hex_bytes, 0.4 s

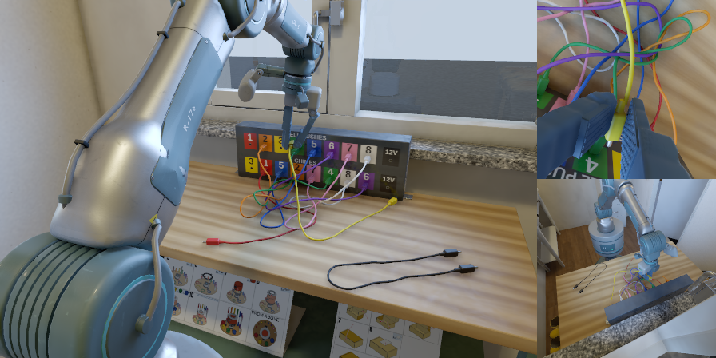R 42 310 918, -13 99 5, -98 -14 15, 11. Base. Camera 460, -1 40 91, 100 3 0

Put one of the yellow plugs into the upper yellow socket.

699A0A9DF81E796ABFFFF800800800
